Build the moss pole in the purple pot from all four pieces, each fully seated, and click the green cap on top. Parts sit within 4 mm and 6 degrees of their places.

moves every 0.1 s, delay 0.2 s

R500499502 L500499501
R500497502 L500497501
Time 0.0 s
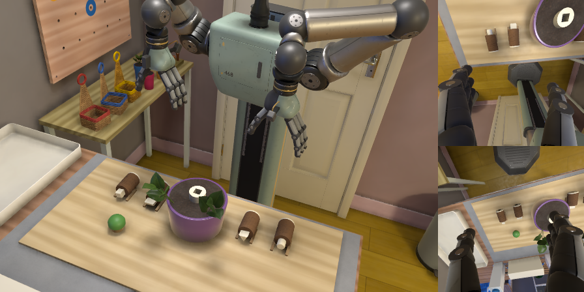C536 R462635501500600500587500450126t500425645i523574647m500574647r477574647e442558576 L545648469500600501414500551126t500576645i523426647m500426647r477426647e616568492

R500492501e500492498 L500491502e498492499
R500484501e500484498 L500483502e498483499
R500477502e501479498 L500477502e498478499
R500473502e503478499 L500473502e498477501
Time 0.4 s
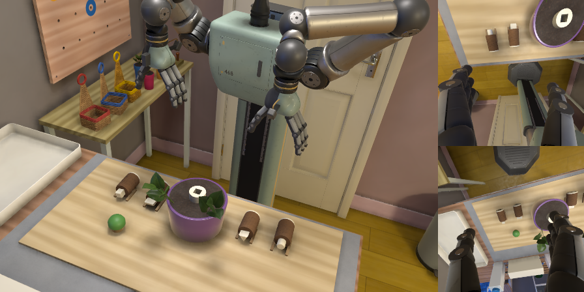C536 R462632501500600500587500450126t500425645i523574647m500574647r477574647e443554576 L545644469500600501414500551126t500576645i523426647m500426647r477426647e616564492

R500475502e502479499 L500475501e498478500
R500478502e501480498 L500478501e498479499
R500479501e500480498 L500479501e498480499
R500480501e500480498 L500479502e498480499
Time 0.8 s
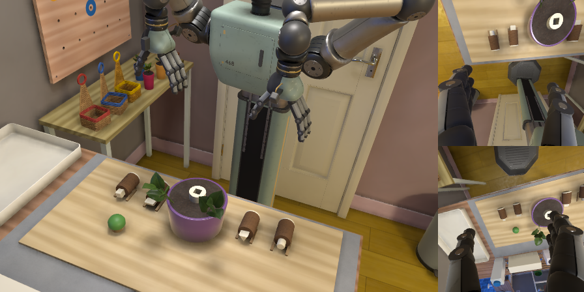C536 R462621501500600500587500450126t500425645i523574647m500574647r477574647e443545576 L545633469500600501414500551126t500576645i523426647m500426647r477426647e616554493

R500480501e500480498 L500480502e498480499
R500480502e500481498 L500481502e498480499
R500484502e498483498 L500484502e498482497
R499491502e497488497 L500490501e498487496
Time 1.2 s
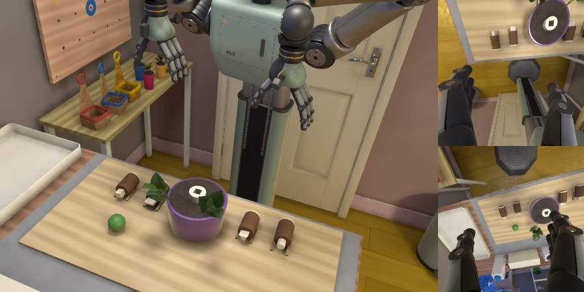C536 R462612501500600500587500450126t500425645i523574647m500574647r477574647e443536576 L545625469500600501414500551126t500576645i523426647m500426647r477426647e616545493

hold
hold
R500499501
L500498502
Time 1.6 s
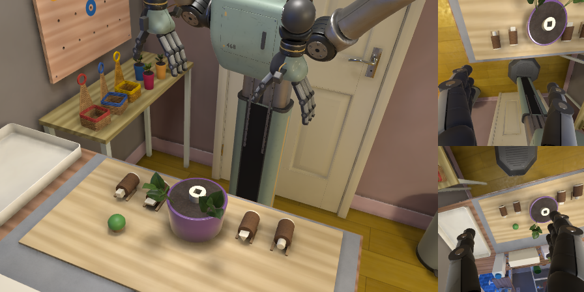C536 R461610501500600500587500450126t500425645i523574647m500574647r477574647e442533576 L545623469500600501414500551126t500576645i523426647m500426647r477426647e616542492

hold
B498500506
B492499521
B485498539
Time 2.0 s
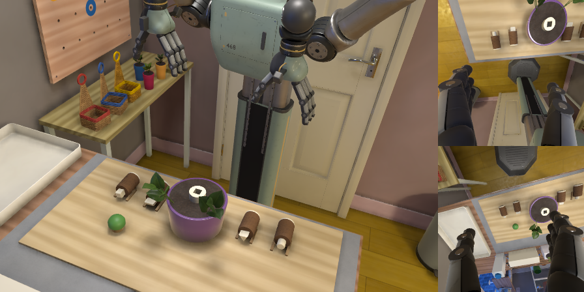C536 R462610501500600500587500450126t500425645i523574647m500574647r477574647e443532575 L545623470500600501414500551126t500576645i523426647m500426647r477426647e617542493

B481498550
B481498549
B485498537
B492499519
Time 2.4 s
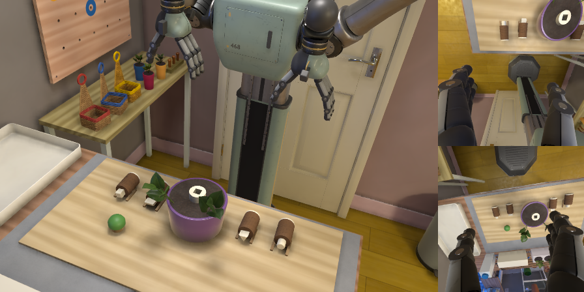C536 R478610498500600500593500462126t500425645i523574647m500574647r477574647e448532569 L565622478500600501408500539126t500576645i523426647m500426647r477426647e633542510

hold
hold
hold
hold
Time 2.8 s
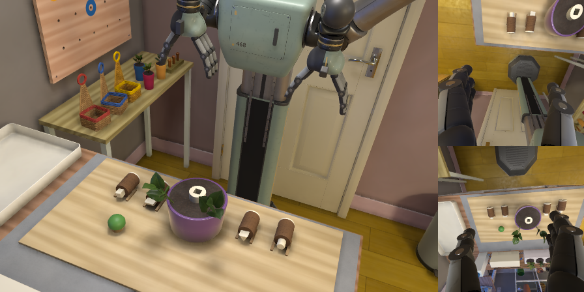C536 R481610497500600500594500465126t500425645i523574647m500574647r477574647e450533567 L568623480500600501407500536126t500576645i523426647m500426647r477426647e635542514

hold
hold
hold
hold
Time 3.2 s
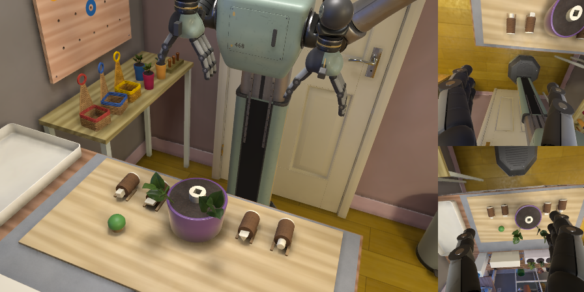C536 R482610498500600500594500465126t500425645i523574647m500574647r477574647e449532568 L569622481500600501407500536126t500576645i523426647m500426647r477426647e636542515

hold
R497500502500497501500t500501500i500499500m500499500r500499500 L498499501499500500500t500499500i500501500m500501500r500501500
R496499504501492502500t500504500i500496500m500496500r500496500 L497499504498500500500t500495500i500505500m500505500r500505500
R490498508503482505500t500508500i500492500m500492500r500492500 L493498507496500501500t500492500i500508500m500508500r500508500
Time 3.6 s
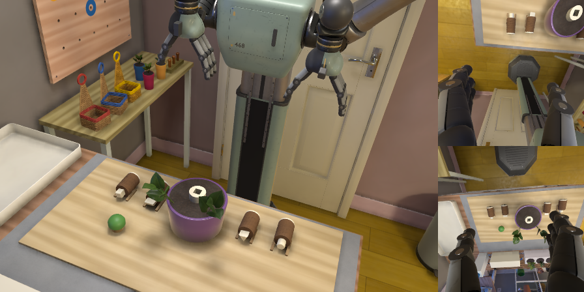C536 R481610497500600500594500467126t500425645i523574647m500574647r477574647e450532568 L568623480500600500407500536126t500576645i523426647m500426647r477426647e635542515

R482498510504471508500t500510500i500490500m500490500r500490500 L487500508493500501500t500490500i500510500m500510500r500510500
R476499511505464510500t500510500i500489500m500489500r500489500 L482504506492500502500t500490500i500510500m500510500r500510500
R472500512505461511500t500509500i500489500m500489500r500489500 L478510504491501502500t500491500i500511500m500511500r500511500e491503489
R471504512506460512500t500507499i500489499m500489499r500489499e508493509 L476522499491501501500t500492500i500511500m500511500r500511500e485508479
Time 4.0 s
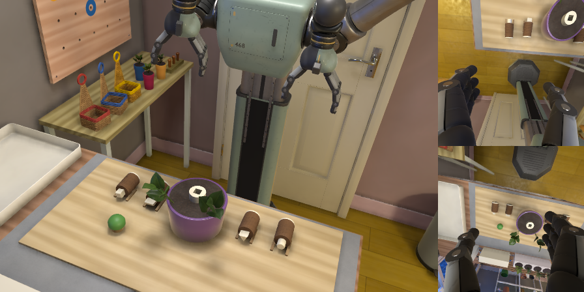C536 R474610501488599504599512506110t500435646i523563647m500563647r477563647e456528570 L563623482498600491407502536111t500566645i523437647m500437647r477437647e634542515

R470511511506459512500t500506499i500489499m500489499r500489499e498498506 L473534494491500501500t500494500i500511500m500511500r500511500e477508475
R468527508506459512500t500506500i500489500m500489500r500489500e484506500 L471544489491500502500t500494500i500511500m500511500r500511500e470508474
R467541505506460511500t500507499i500489500m500489500r500489500e476512495 L472547489491501502500t500493500i500511500m500511500r500511500
R467552504506459511500t500508499i500494500m500494500r500494500e468520489 L473549489490501502500t500492499i500510500m500510500r500510500
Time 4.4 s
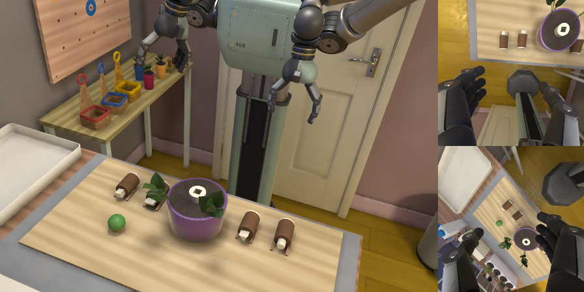C536 R460616504469595498574525563090t500442645i523550646m500550646r477550646e455528573 L552637479496598478407505536090t500558646i523450647m500450647r477450647e625545505

R468558503506460511500t500509500i500495500m500495500r500495500e462527484 L475550488490501502500t500491499i500505500m500505500r500505500
R471560501506460511500t500510500i500497500m500497500r500497500e464531481 L479550487490500502500t500491500i500503500m500503500r500503500e462528469
R475560499505459512500t500500501i500499500m500499500r500499500e466535480 L484550484490500502500t500491500e468538468
R483560496505460512500t500505500i500495500m500495500r500495500e465543478 L490550482490501502500t500497500i500504499m500504499r500504499
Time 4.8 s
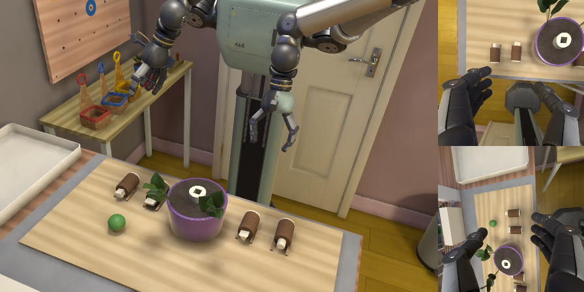C536 R445641504459590485519525595075t500450645i523543646m500543646r477543646e440538567 L541659473494593465407508536074t500549645i523458647m500458647r477458647e607553492

R490561493506460511500t500499500i500499500m500499500r500499500e464552477 L493550481490501502500t500501500i500501500m500501500r500501500e476543475
R494561492506459511500t500504499i500499500m500499500r500499500e461562481 L494549481490501502500t500499500e483552475
R495560491505460511500t500505500e457572492 L495548481491500501500t500499500e489557478
R495557491505462511500e462568503 L496542484491500501500t500490499i500505500m500505500r500505500e492551484
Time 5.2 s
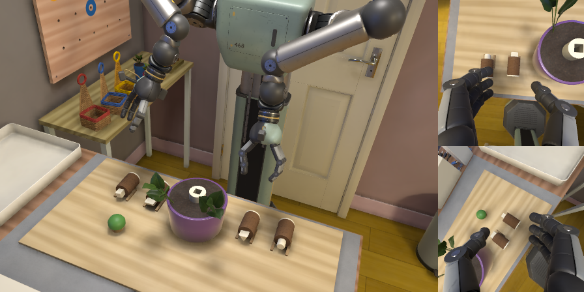C536 R440667500459585466456514589070t500452645i523540646m500540646r477540646e424560559 L536681465491588453407510536069t500546645i523460647m500460647r477460647e597572481

R495554492504464510500t500505500i500497500m500497500r500497500 L497534487492501501500t500499500i500500499m500500499r500500499e498546489
R496545493504467509500t500501500i500500501m500500501r500500501e474546519 L499521492494501501500i500500499m500500499r500500499e500531494
R497537494503471508500t500501500i500501500m500501500r500501500e474548527 L501512496t500501500i500498500m500498500r500498500e499517497
R497526497502480505500i500501500m500501500r500501500e480540525
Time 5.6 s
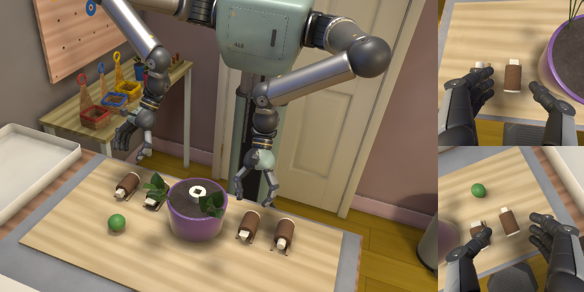C536 R438691496469582452415499553064t500457645i523539647m500539647r477539647e411585562 L534696458489582444407512535064t500543645i523461646m500461646r477461646e595590476

R498511499501490502500e490521514 L500500500
R500503499e496509507 Lt500499500
hold
hold
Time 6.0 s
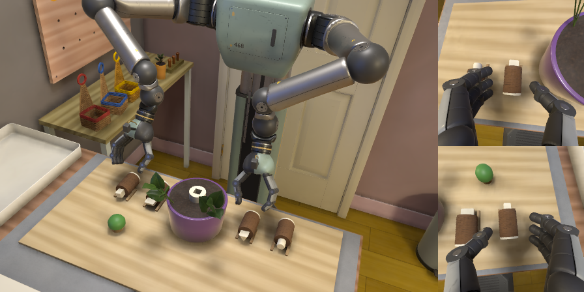C536 R437698495474582449407493536065t500457645i523540647m500540647r477540647e405595569 L534698458489582443407512535065t500543645i523460646m500460646r477460646e595592475

hold
hold
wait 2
R502498501 L502499501
hold
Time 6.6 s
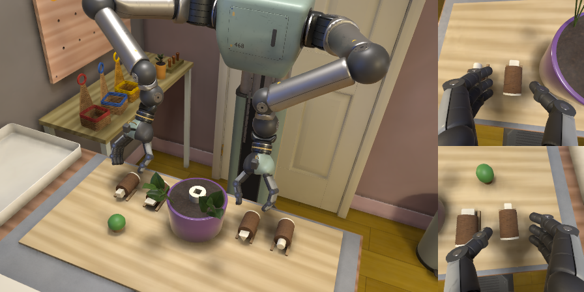C536 R437698494474582449407494536065t500457645i523540647m500540647r477540647e405596570 L534698458489582443407512535065t500542645i523460646m500460646r477460646e595592475

R502498501 L502498501
hold
L501499501
hold
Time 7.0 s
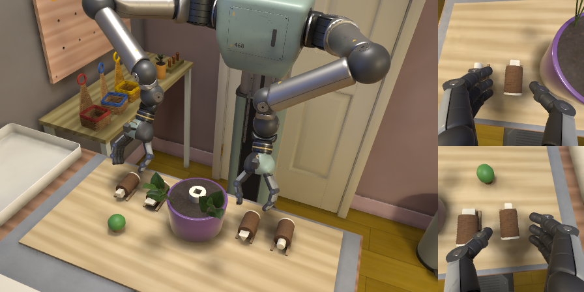C536 R437697495474582449407494536065t500457645i523540647m500540647r477540647e405595569 L534697458489582443407512535065t500542645i523460646m500460646r477460646e595591475

R501502500
R502505499500500501500e501509498
R502513497e500520498
R500522493i500499500m500499500r500499500e500528498
R499527493t500504500i500496500m500496500r500496500e502527497
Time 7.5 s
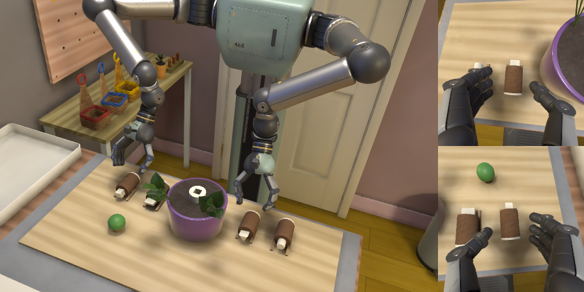C536 R438700494474582449407493536065t500457645i523540647m500540647r477540647e405599569 L534697458489582443407512535065t500542645i523460646m500460646r477460646e595591475

R499526493t500508500i500492500m500492500r500492500
R499520496t500511500i500490500m500490500r500490500
R500511499t500512500i500488500m500488500r500488500
R501504500t500512500i500489500m500489500r500489500
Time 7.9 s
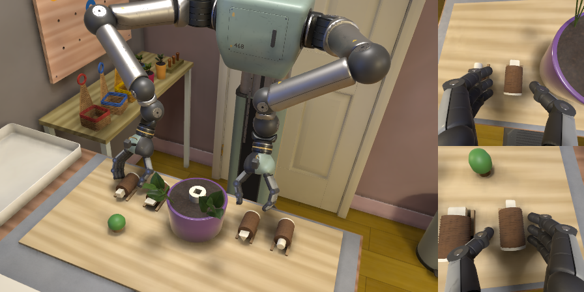C536 R437712490474582449407493536054t500463645i523534647m500534647r477534647e406608567 L534697458489582443407512535065t500542645i523460646m500460646r477460646e595592475

Rt500503499i500499499m500498499r500499499
R501499501t500512496i500496498m500493498r500496498
Rt500521493i500492497m500488496r500491497
Rt500524492i500489497m500486496r500488497
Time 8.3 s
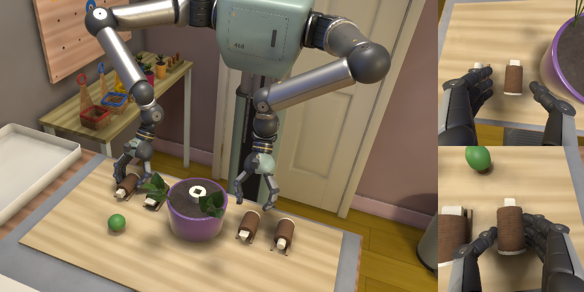C536 R437713490474582449407493536044t500469645i523527646m500530647r477528646e406609567 L534697458489582443407512535065t500542645i523460646m500460646r477460646e595592475

Rt500523492i500489498m500484496r500487497
R501497501t500523492i500489498m500483496r500487497
R501494501
R501485500499502499500
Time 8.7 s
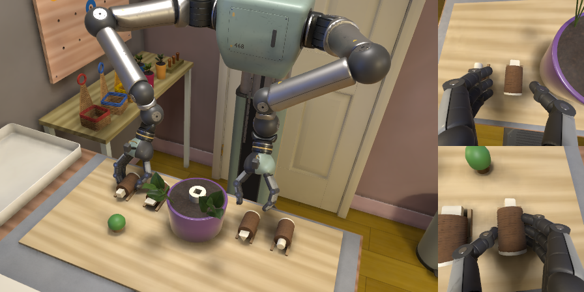C536 R437713490474582449407493536041t500471644i523525646m500530646r477527646e406609567 L534697458489582443407512535065t500542645i523460646m500460646r477460646e595592475

R501475500498505497500
R501467501496511490500
R500461501494519482500
R500458501492525476500
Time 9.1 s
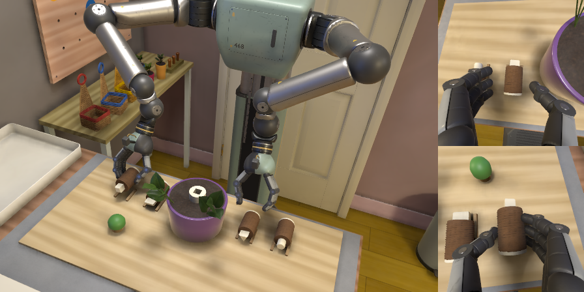C536 R437703490475582448410501544041t500471644i523525646m500530646r477527646e404605571 L534697458489582443407512535065t500542645i523460646m500460646r477460646e595592475

R501458500491529474500
R506458496490531472500e495487517
R514459492490530472500
R526459486489531472500
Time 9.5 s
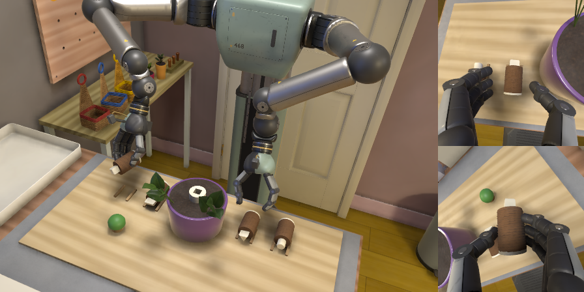C536 R438685490486583446443538573041t500471644i523525646m500530646r477527646e401600582 L534697458489582443407512535065t500542645i523460646m500460646r477460646e595592475

R536463482490531472500
R543472478490530472500
R545482476490531472500
R545492477490531472500e516501461
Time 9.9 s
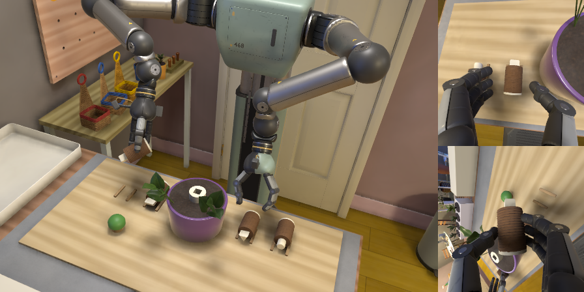C536 R452670482494578438501562578041t500471644i523525646m500530646r477527646e403597576 L534697458489582443407512535065t500542645i523460646m500460646r477460646e595592475

R545496477489531472500
R544499478489530472500
R545500478489530472500
R543500480490531472500
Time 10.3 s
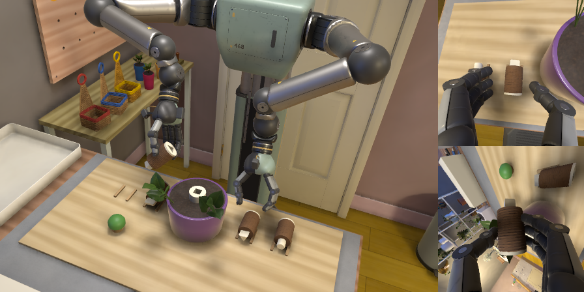C536 R471668472495570429560559554041t500471644i523525646m500530646r477527646e411599558 L534697458489582443407512535065t500542645i523460646m500460646r477460646e595592475

R541499481490531472500
R536499484489531471500
R528499487489530472500
R519499492491525476500e530506476
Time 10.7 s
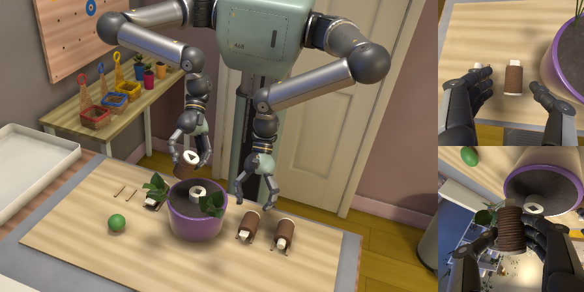C536 R488668463489562423595530511041t500471644i523525646m500530646r477527646e426607539 L534697458489582443407512535065t500542645i523460646m500460646r477460646e595592475

R512499496493519482500e524490481
R506498499495512489500e516485488
R502499501498506495500e508488493
hold
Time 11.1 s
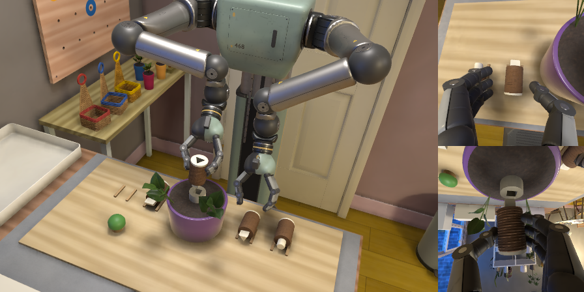C536 R494668460483558420598502480041t500471644i523525646m500530646r477527646e437605530 L534697458489582443407512535065t500542645i523460646m500460646r477460646e595591475

hold
hold
hold
hold
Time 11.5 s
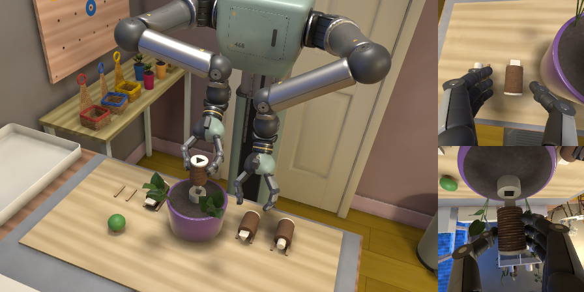C536 R494668460482558421598501479041t500471644i523525646m500530646r477527646e438604530 L534697458489582443407512535065t500542645i523460646m500460646r477460646e595592475

hold
hold
R500499503
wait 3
R500500501500499500500
R500501500500498500500
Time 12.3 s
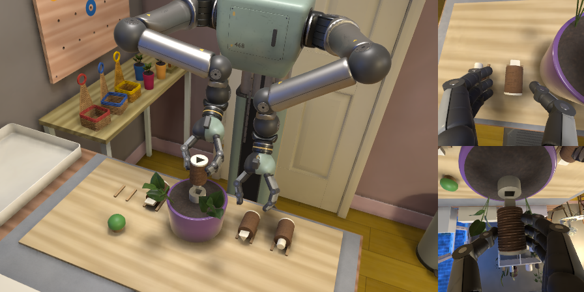C536 R494668460482558421598501479041t500471644i523525646m500530646r477527646e438604530 L534697458489582443407512535065t500542645i523460646m500460646r477460646e595591475

R499502500500497500500
R499503500500496499500
R499503501500496499500t500523493i500489497r500488498
R500503501500497500500
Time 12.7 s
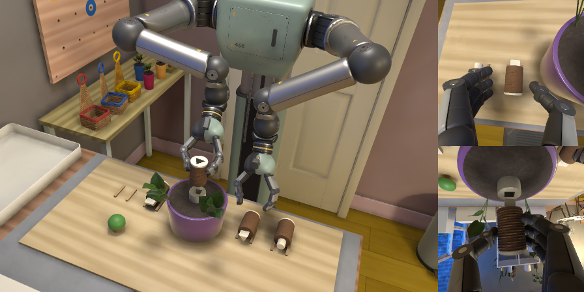C536 R494669459485558420598501482041t500471644i523525646m500530646r477527646e434605532 L534697458489582443407512535065t500542645i523460646m500460646r477460646e595591475

R500504501
R500505501500499500500
R501504501
R501504501
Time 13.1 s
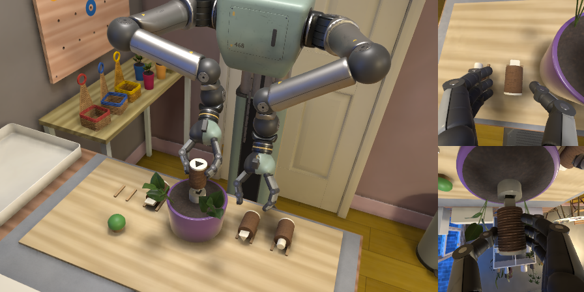C536 R493671459488559420599500486041t500470644i523525646m500529646r477527646e432606534 L534697458489582443407512535065t500542645i523460646m500460646r477460646e595591475

R500504502
R500504502
R500505502
R499505502
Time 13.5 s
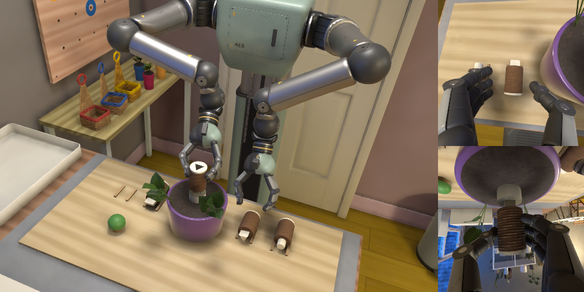C536 R494673459489558420599500486041t500470644i523525646m500529646r477527646e432607535 L534697458489582443407512535065t500542645i523460646m500460646r477460646e595591475

R499506502
R499507502
R499507502
R500507501
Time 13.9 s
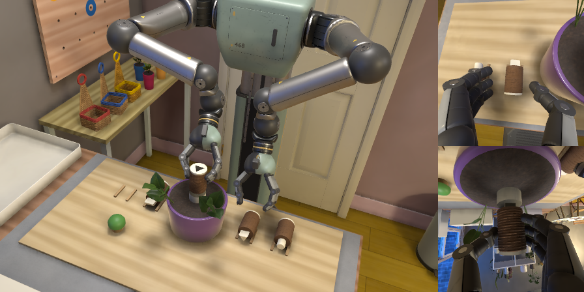C536 R494675459489558419599500486041t500471644i523525646m500530646r477527646e431608535 L534697458489582443407512535065t500542645i523460646m500460646r477460646e595592475

R500506502
R499505502
R499504502
hold
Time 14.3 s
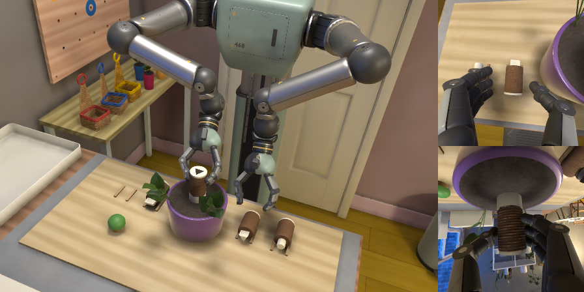C536 R494678459489558419599500486041t500471644i523525646m500530646r477527646e431609535 L534697458489582443407512535065t500542645i523460646m500460646r477460646e595592475

hold
R500502502t500515496i500493498m500489498r500492498 L499503501
R500501502t500504500i500498500m500497500r500498500 L499507501499500500500
R500500502t500499500i500501500m500501500r500501500 L498516499e496516498
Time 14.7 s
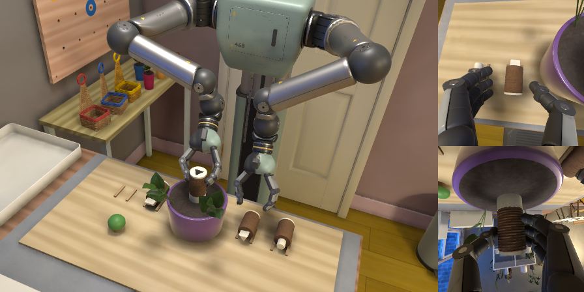C536 R494678459489558419599500486042t500470644i523525646m500530646r477527646e431609535 L534698458489582443407512535065t500542645i523460646m500460646r477460646e595592475

L497525497t500498500i500502500m500502500r500502500e503529498
Rt500499500i500501500m500501500r500501500e501496499 L497529495t500495500i500505500m500505500r500505500e503532498
R500499502i500501500 L498528495t500491500i500509500m500509500r500509500
R500498504t500496500i500504500m500503500r500503500 L498519497t500489500i500511500m500511500r500511500
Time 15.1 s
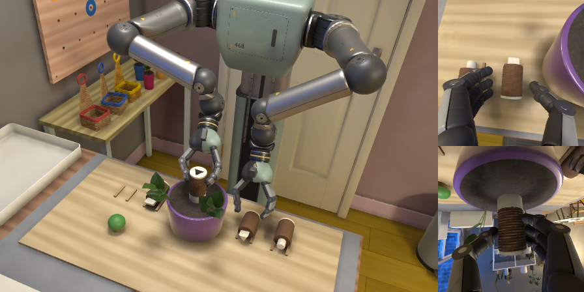C536 R494678459489559420599500486046t500469645i523527646m500532647r477529647e431609535 L533708456489581443407513535062t500541645i523461647m500461647r477461647e595602475

R501498507t500492500i500511500m500508500r500509500 L499510500t500488500i500512500m500512500r500512500
R502497515t500489499i500513500m500511499r500514499 L499504501t500498500i500501500m500501500r500501500
R504496523t500492500m500508500r500511500 Lt500494498i500502499m500502499r500502499
R505495528m500503500r500505500e504503497 Lt500486496i500505498m500508498r500506498
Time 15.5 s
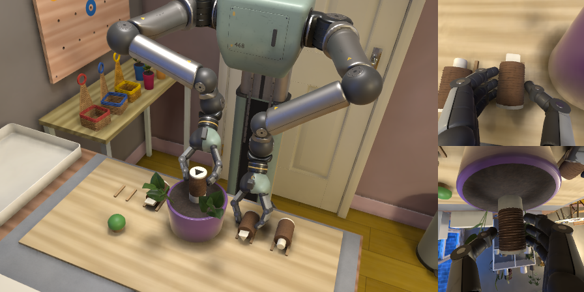C536 R494677462489559420599500486057t500463645i523535646m500538647r477536647e431609535 L533714455489581443407512535044t500531645i523472647m500470647r477471647e594606475

R503495528500498502500e505495496 L500499501t500477492i500511497m500513497r500512497
R497496523502492507500e495488503 Lm500514497
R491497517505486513500e482485514 Lt500477492i500511498m500517496r500514497
R483498513506481519500t500499500e472481525 L500495501
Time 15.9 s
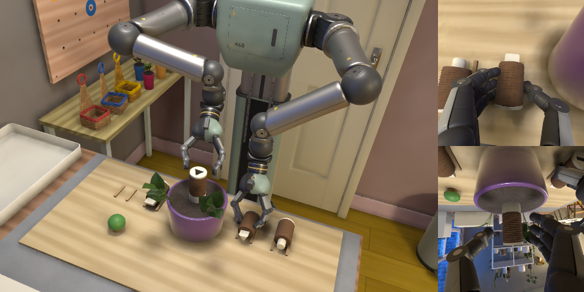C536 R494676473491559420600505492065t500459645i523540646m500541647r477541647e431607535 L532714455489581443407512535041t500528644i523474645m500469646r477472646e594607475

R479498511507477522500 L500493501t500478493
R476499511508474525500 L500486502500499501500
R474498511509471527500 L500469501501497503500
R471499512510468530500 L500454501503492508500
